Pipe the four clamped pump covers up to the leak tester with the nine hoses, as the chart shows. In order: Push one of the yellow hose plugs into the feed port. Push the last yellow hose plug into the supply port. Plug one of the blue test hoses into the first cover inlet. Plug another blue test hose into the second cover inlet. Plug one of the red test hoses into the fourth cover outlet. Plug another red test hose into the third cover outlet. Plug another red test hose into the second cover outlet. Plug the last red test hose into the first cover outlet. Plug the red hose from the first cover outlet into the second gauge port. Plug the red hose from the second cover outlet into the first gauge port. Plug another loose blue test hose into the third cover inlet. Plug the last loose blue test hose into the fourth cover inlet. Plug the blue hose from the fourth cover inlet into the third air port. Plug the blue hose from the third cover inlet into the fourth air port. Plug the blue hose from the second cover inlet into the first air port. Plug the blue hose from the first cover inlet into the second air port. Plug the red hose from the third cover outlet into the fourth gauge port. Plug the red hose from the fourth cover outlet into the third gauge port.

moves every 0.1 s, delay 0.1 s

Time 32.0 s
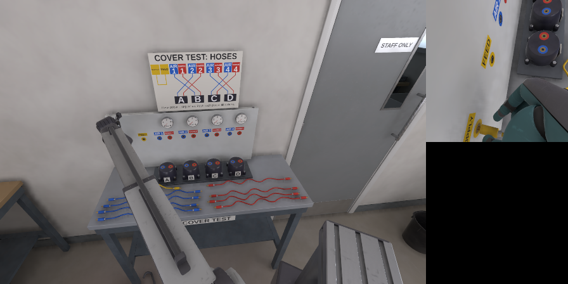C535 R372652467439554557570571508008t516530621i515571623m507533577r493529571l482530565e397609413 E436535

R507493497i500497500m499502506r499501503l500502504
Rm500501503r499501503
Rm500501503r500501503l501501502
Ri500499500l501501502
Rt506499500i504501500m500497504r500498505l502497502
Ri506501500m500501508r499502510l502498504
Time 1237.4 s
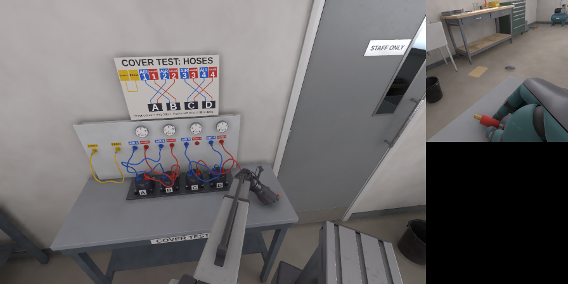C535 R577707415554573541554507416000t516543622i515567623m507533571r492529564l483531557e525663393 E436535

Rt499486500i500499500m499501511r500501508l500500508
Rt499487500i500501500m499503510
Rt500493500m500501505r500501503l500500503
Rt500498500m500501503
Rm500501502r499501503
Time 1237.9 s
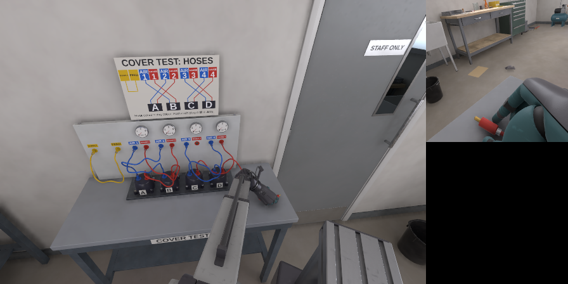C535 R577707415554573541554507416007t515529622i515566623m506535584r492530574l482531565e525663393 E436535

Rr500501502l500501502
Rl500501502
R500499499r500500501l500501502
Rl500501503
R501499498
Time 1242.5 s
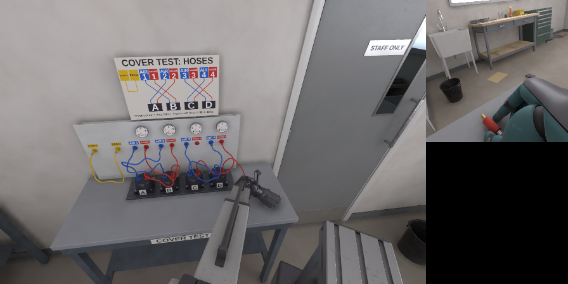C535 R578707415552570550569500428002t515536622i515569623m506536587r491531579l482532570e524666385 E436535

Rt502520491i503477494
Rt502520491i503479494m500498496r500499496l502499496
Rt502521491i503480494m501498496r500499496l502500496
Rm501498496r500499496
Rm500499496r500499496l501499496
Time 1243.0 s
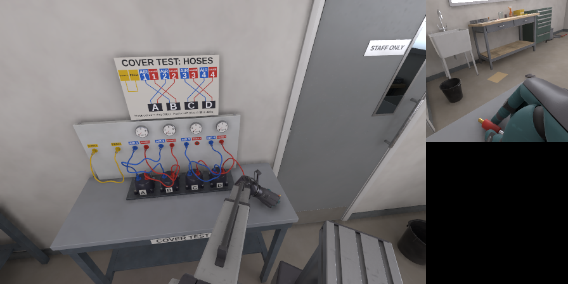C535 R578707415552570550569500428000t515538621i516562622m506534582r491530574l483531565e524666385 E436535

Ri503480494m500499496r500499496l500499496
Rl500499497
R499498500500500501500t502514494i503485496m500499500r500500499l500500501
R499497500499500501500t501502498i501496499m500501503r500501503l500501505
R499496500499500501500t501493500i500503500m500503506r500502506l499501505
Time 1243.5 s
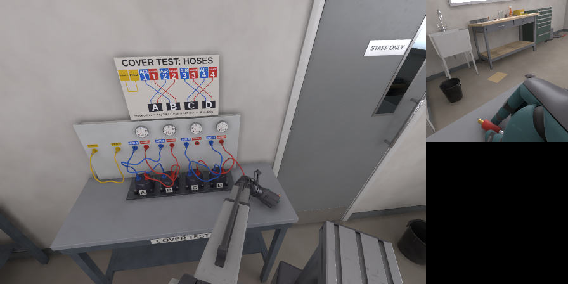C535 R578707415551570550569500428000t515538621i516561622m507533578r492529570l483530560e524666386 E436535

R499497500499500501500t501492500i499504500m500503506r500502506l499502510
R500497500498500501500t500492501m500503506r500501503
R500498500498500502500t499496501r500501503
Rt500499500l500501502
R499501500499500501500t500501500
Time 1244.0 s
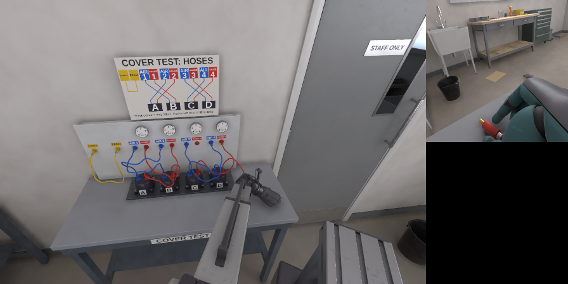C535 R578706415550573548569500428007t515529622i516565622m507536586r492531578l482532570e525664386 E436535

R499502500
R499503500
R499503500
R499502500
R499501500
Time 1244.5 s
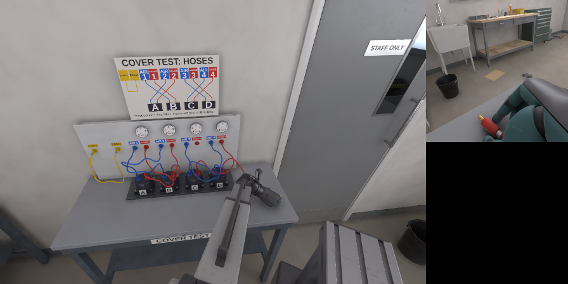C535 R578707415549574547569500428006t515530622i516565622m507537587r492532579l482532570e526665387 E436535

Rt499500500
hold
Rt498500500
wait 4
Rt497499500
hold
hold
hold
Rt497499500
hold
Rt496499500
Rt497499501i500503501
Rt498503501i499502501
R499500500501500499500t499504500i499500500
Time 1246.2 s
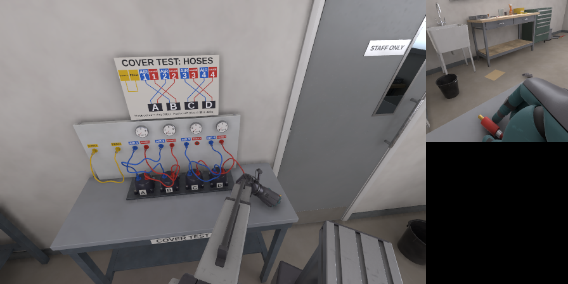C535 R578707415549574547569500428007t516530622i516567623m507537587r492532579l482532571e526665387 E436535

Rt499505500i500496500
R500501500t499506499i501495499
Ri500497500
Rt499504500i500498500
R499501500t499501499i500502500
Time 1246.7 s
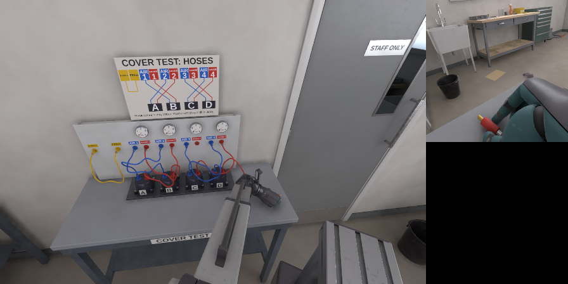C535 R578708415549573548569501428000t516535622i515564622m507537587r492532579l482532571e526665386 E436535

Rt500510496i501492498m500499498r500499497l501499498
Rt501518492i503483495m500498496r500499496l501499496
Rt501520492i503480495
Rt500512496i502488498m500498496r500499496l502499496
Rt499508498i501492499m500498496r500499496l502499496
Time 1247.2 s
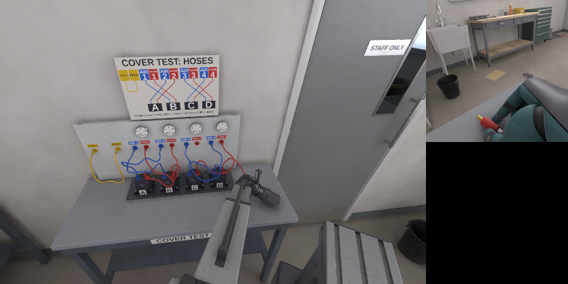C535 R578708415549573548569501428000t517539621i516563622m507535583r492531575l483531567e525665386 E436535

Rt500512496i502489497m500498496r500499496
Rt500515495i502486497m500499496r500499496l501499496
Rt500517493i502483495m500499496r500499496l500499496
R499498500t501519491i503480494m500499496r500499496
R499495500t501521491i504478494m500499496r500499496l500500498
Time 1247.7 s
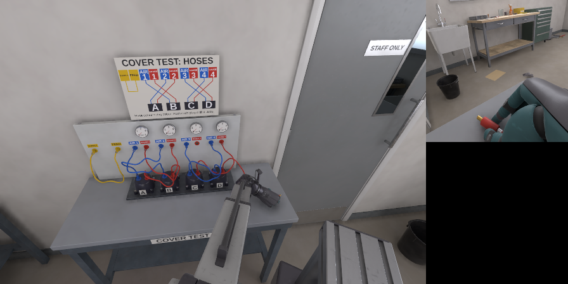C535 R578708415549573548569501428000t517539622i516563622m507533577r492529570l484530561e525665386 E436535

R499492500t501517493i503483495m500499496r500499496l500501498
R499490500t500510496i501489497m500499496r500499496
R499491500t501512496m500500496r500500496l500501498
R499495500500500499500
Rm500501498
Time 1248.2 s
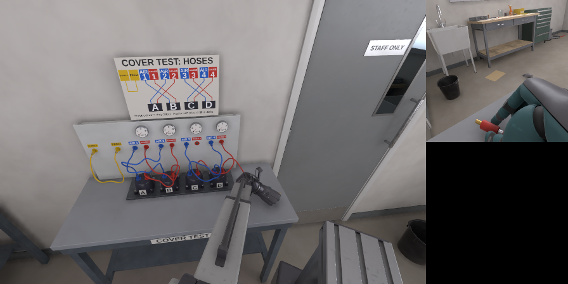C535 R578704415549573548569500428000t514537622i516561622m507532572r492528565l483531557e525662386 E436535

Rr499501498
Rt502514495
R499498500t503520492i502484495l501500501
R499496500t504524490i503480494
R499495500
